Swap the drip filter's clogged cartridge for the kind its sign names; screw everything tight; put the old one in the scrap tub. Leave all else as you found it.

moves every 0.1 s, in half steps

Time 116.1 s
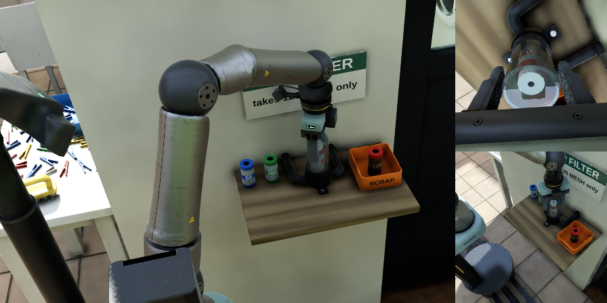C539 R531715504500600500533500594066e472623444

hold
R499500501500500500500
R499500501500476500500
R500500500500430500500
R501500499500400500500
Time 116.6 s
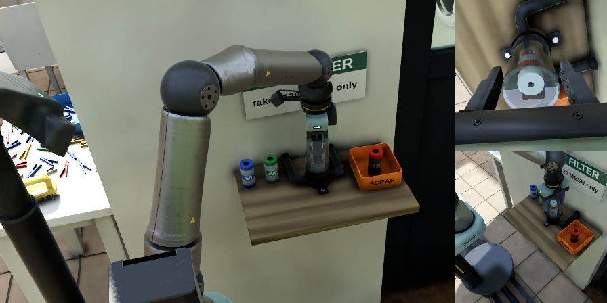C539 R531715504500600500498500600066e473623443

R500500500500392500500
R500500500500392500500
R500500500500392500500
R500500500500390500500
R500500500500390500500
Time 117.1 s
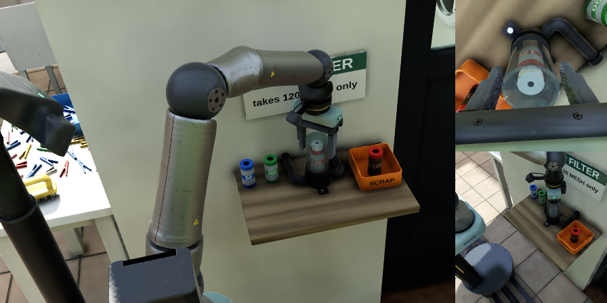C539 R531715504500600500412500548066e475623441

R500498500500392500500e514500485
R500498500500392500500
R501500499500392500500
R500502500500390500500
R500500500500392500500
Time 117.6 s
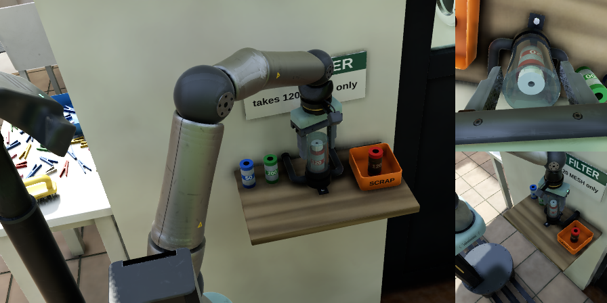C539 R531714504500600500409500458066e479623438

R500500500500392500500
R500500500501390501500
R500500500501390501500
R500500500501392499500
R500500500501392499500
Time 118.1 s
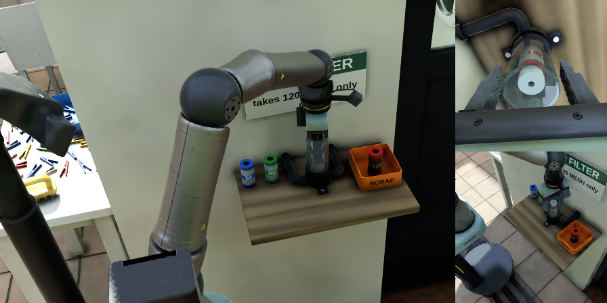C539 R531714504500600500502500400066e481623436

R500500500500404500500
R500500500500426500500
R500500500500454500460
R500500500500480500460
R500500500500496500460
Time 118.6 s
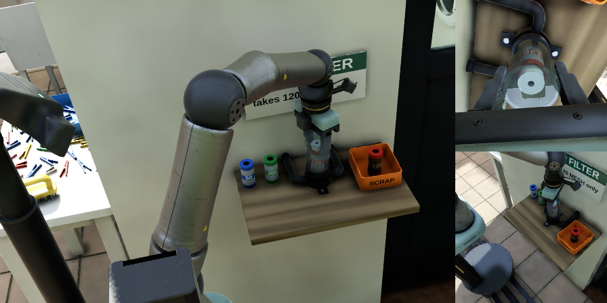C539 R531714504500600500549500413053e483623434

R500500500500500500490
R500500500500528500490
R500500500500574500490
R500500500500604500500
R500500500500614500500
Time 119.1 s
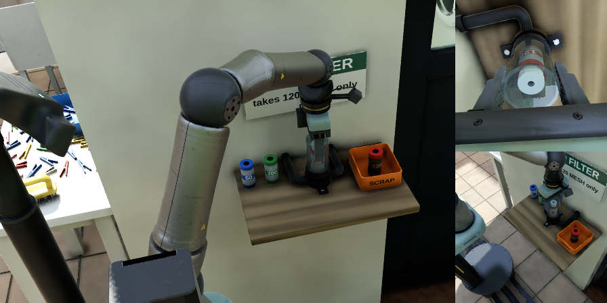C539 R531714504500600500492500400053e481623436

R500500500500616500500
R500500500500616500500e495500506
R500500500500614500500
R500500500500614500500
R500500500500616500500
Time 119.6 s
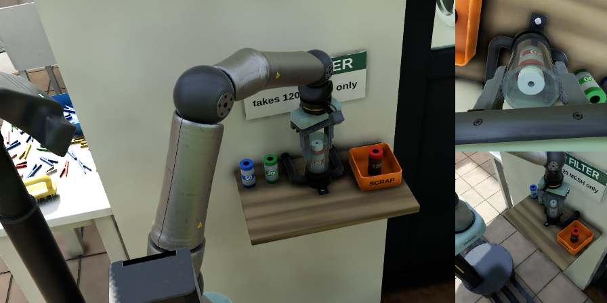C539 R531714504500600500407500463053e479623438

R500500500500616500500
R500500500500614500500
R500500500500614500500
R500500500500616500500
R500500500500616500500
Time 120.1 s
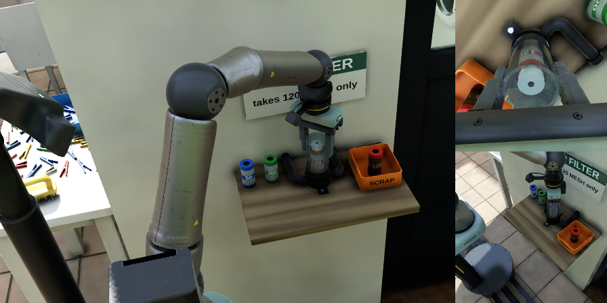C539 R531715504500600500425500567053e475623440

R500500500501614501500
R500500500501614501500
R500500500501616501500
R500500500501616501500
R500500500501588501500
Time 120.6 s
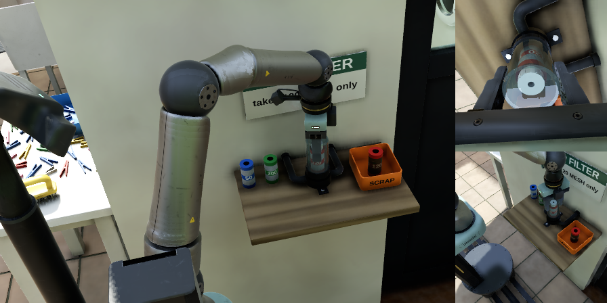C539 R531715504500600500523500597053e472623443

R500500500501542501500
hold
hold
R500500500501500501513
hold
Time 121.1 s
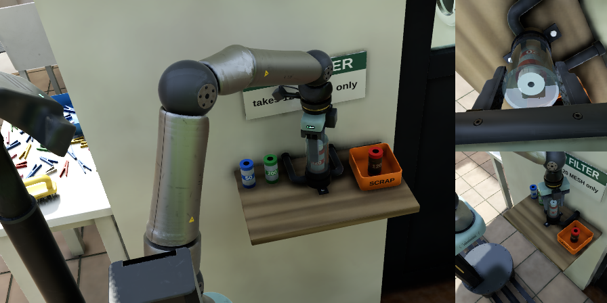C539 R531715504500600500533500594066e472623444

hold
hold
R499500501500492500500
R500500500500454500500
R500500500500412500500
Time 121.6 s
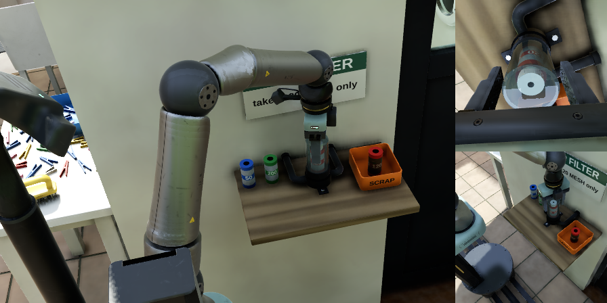C539 R531715504500600500509500600066e472623443

R500500500500394500500e515498487
R500500500500390500500
R501500499500392500500
R500500500500392500500
R499500501500390500500
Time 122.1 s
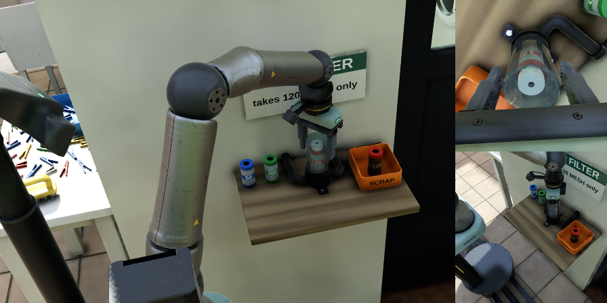C539 R531715504500600500425500566066e476623441

R500500500500390500500
R500500500500392500500
R500500500500392500500
R500500500500392500500
R500500500501392501500
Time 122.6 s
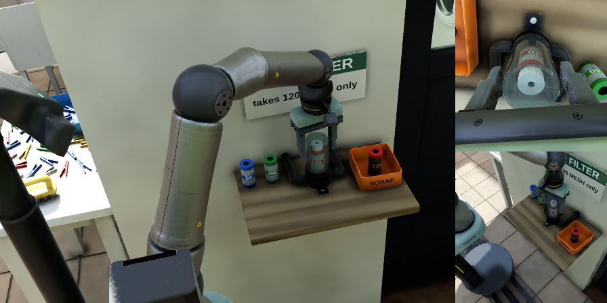C539 R531715504500600500409500458066e478623439

R500500500501390501500
R500500500501390499500
R500500500501392499500
R500500500500392500500
R501500499500392500500e516502488
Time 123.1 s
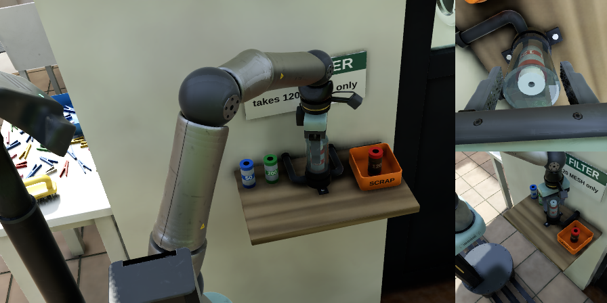C539 R531715504500600500491500400066e481623436

R500500500500396500500
R500500500500414500500
R499500501500438500460
R501500499501468499460
R501500499500490500460
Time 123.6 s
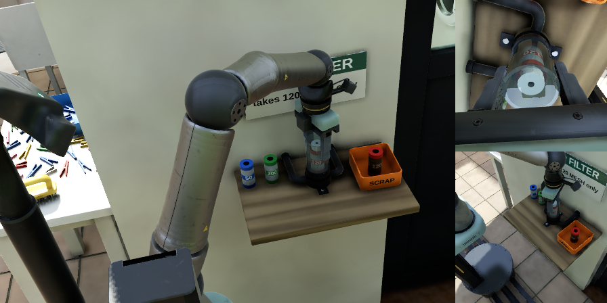C539 R531715504500600500548500413053e484623434

R500500500500498500490
R500500500500508500490
R500502500500550500490
R500502500500594500500
R500502500500612500500
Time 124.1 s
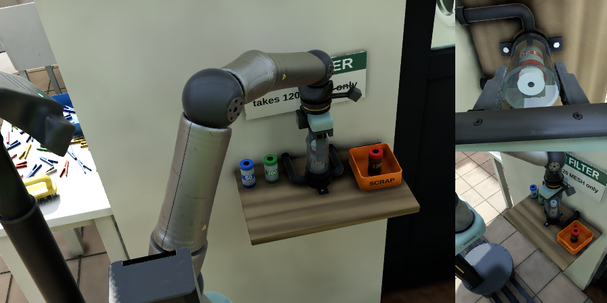C539 R531715504500600500514500401053e482623435

R500502500500616500500
R500502500500616500500
R500502500500614500500
R500502500500614500500
R500502500500614500500
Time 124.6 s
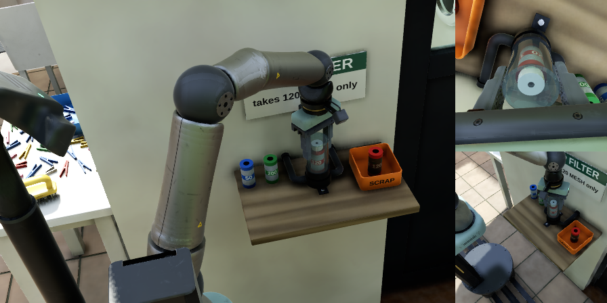C539 R531715504500600500412500453053e479623438

R500502500500616500500
R500502500500616500500
R500502500500616500500
R500502500499614501500e496500504
R500502500499614501500
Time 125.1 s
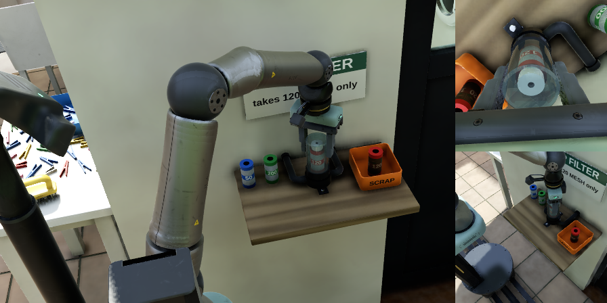C539 R531715504500600500418500558053e476623440

R500502500499616501500
R500502500499616501500
R500502500499616501500
R500502500500614503500
R500502500501606501500
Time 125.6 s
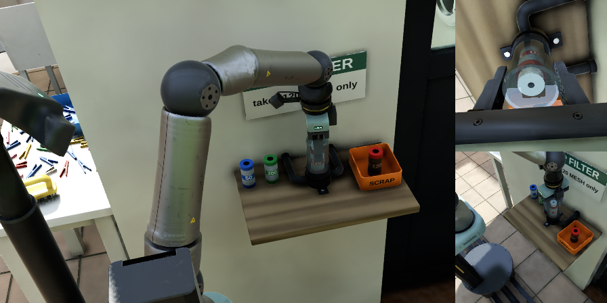C539 R531715504500600500504500600053e473623443

R500502500501566501500
R500500500501522501500
hold
hold
R500500500501500501513
hold
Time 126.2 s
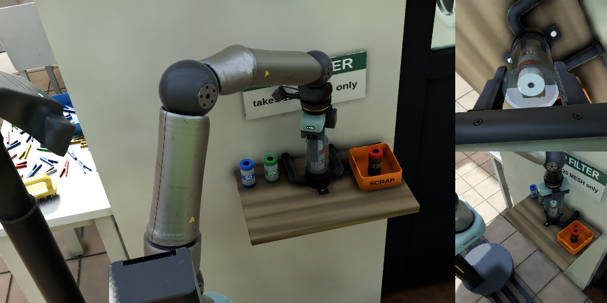C539 R531715504500600500533500594061e472623444

hold
hold
R499500501500492500500
R500500500500454500500
R500500500500412500500
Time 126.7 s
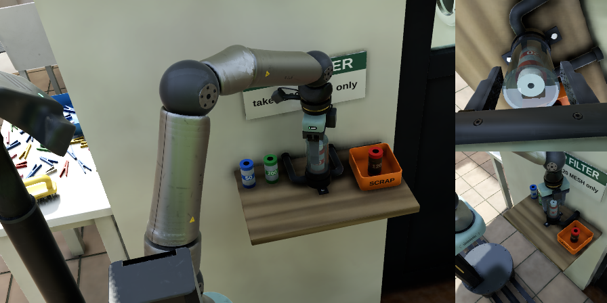C539 R531715504500600500526500597066e473623443

R500500500500394500500
R500500500500392500500
R500500500500392500500
R500500500500392500500
R500500500500390500500
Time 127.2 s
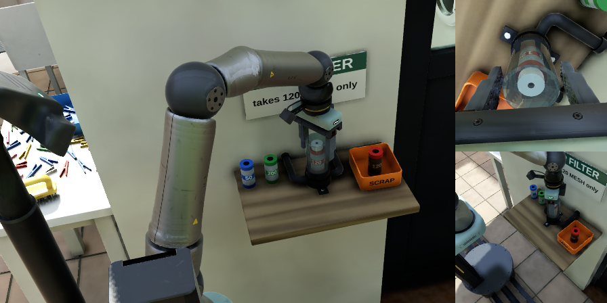C539 R531715504500600500425500566066e475623441

R500500500500390500500
R500500500500392500500
R500500500500392500500e515500487
R500500500500392500500
R500500500500392500500
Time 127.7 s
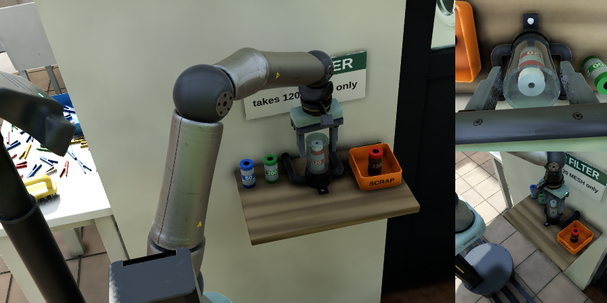C539 R531715504500600500403500478066e479623438

R499500501500390500500
R500500500500390500500
R500502500501392501500
R500502500501392501500
R501500499501390499500
